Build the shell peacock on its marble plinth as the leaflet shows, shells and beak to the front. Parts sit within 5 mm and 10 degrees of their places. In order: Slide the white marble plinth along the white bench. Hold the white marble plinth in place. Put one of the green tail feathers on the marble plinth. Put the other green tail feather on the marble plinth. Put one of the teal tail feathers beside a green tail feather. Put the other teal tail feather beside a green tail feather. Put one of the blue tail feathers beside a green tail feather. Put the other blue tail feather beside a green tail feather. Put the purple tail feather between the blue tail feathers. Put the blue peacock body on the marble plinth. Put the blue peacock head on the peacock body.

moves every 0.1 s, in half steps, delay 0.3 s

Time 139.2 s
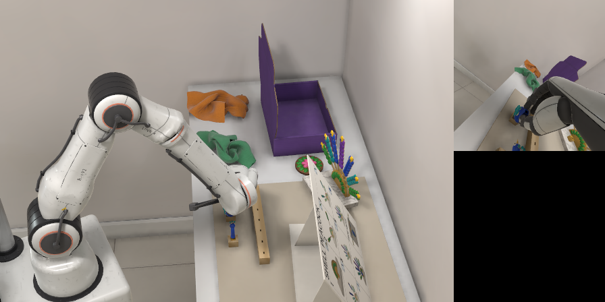C540 R494840595508597523492478597016t530557677i532594679m505594680r480595674l459593655e436703532

Rt499502499i500493500m501491498r501491498
Rt499505498i500493500
Rt499507496i500492499
Rt500509496i499490498
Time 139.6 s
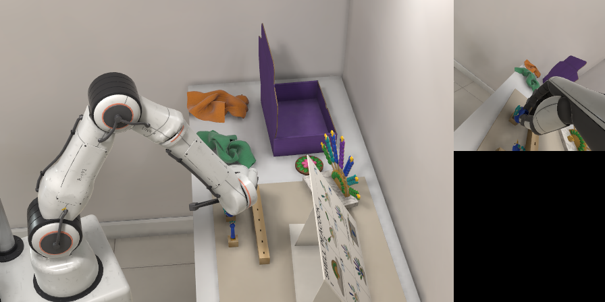C540 R494840595508597523492478597008t530556677i531588679m506581679r482582674l461585655e436703532

Rt502511496
hold
R499494498
R500488500
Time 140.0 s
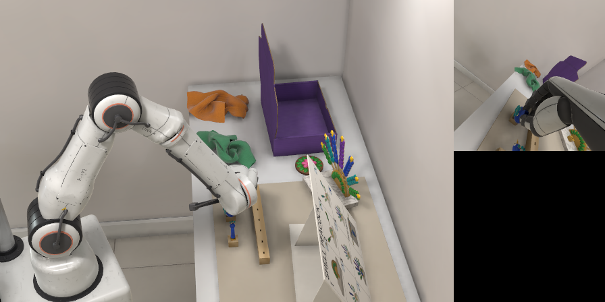C540 R494840595508597523492478597005t529557675i531587681m506577678r482579673l461585655e436703532

R500480500
R499474498
R499472498
R499476498
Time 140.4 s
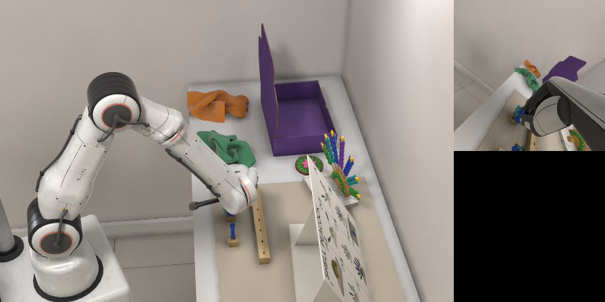C540 R495839595508597523492478597004t529557675i531588681m506577678r482579673l461585655e435702531

R499482498
R499490498
R499496498
R499496498
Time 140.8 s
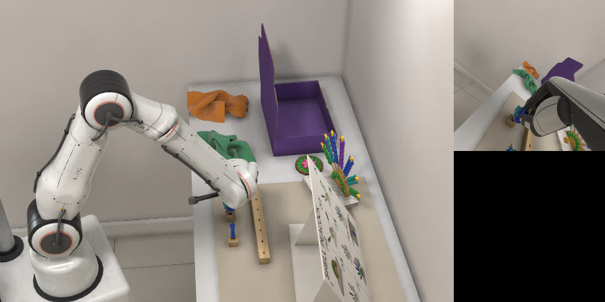C540 R495833595508597523492478597004t529557675i531588681m506577678r482579673l461585655e432700530

hold
hold
hold
R503476503500504500500
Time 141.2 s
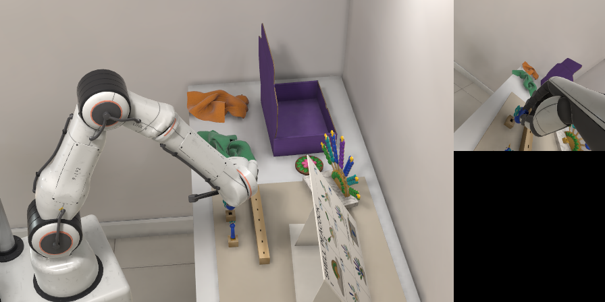C540 R495833595508597523492478597004t529557675i531588681m506577678r482579673l461585655e431700530

R509448508500508500500
R519422513500512500500
R528412518500518500500
R536404522500522500500
